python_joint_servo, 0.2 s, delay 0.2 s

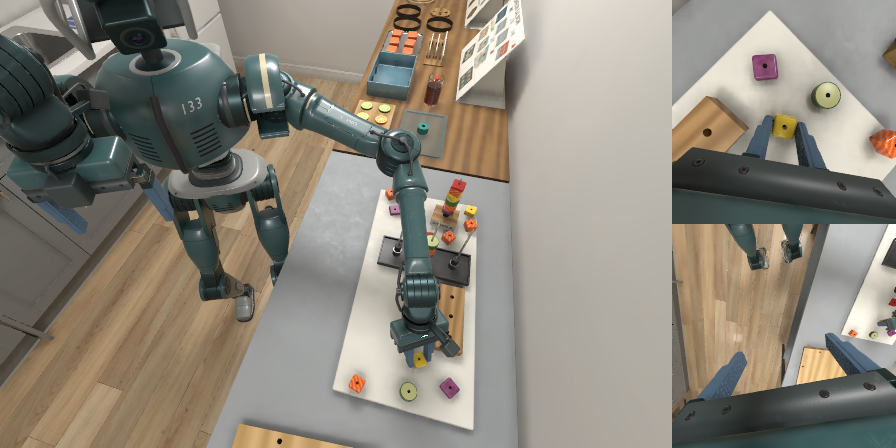R joints 139 8 -108 72 -41 97 -120, 417 -2 1292, 0 0 -100, 0 100 0, 110. L joints 73 56 -88 66 -102 54 20, 598 454 891, 37 5 -93, 11 -99 -1, 32. Torso joints 441. Base. Camera 742 250 1659, -57 9 -81, 18 98 -1
right.servo_j([2.433, 0.133, -1.889, 1.264, -0.714, 1.696, -2.099])
right.gripper.move(0.110)
left.servo_j([1.279, 0.978, -1.541, 1.150, -1.775, 0.947, 0.350])
left.gripper.move(0.032)
torso.move(0.441)
base.move(0.000, 0.000, 0.000)

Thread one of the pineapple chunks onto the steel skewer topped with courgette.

left.servo_j([1.284, 0.981, -1.539, 1.156, -1.775, 0.953, 0.352])
left.gripper.move(0.025)
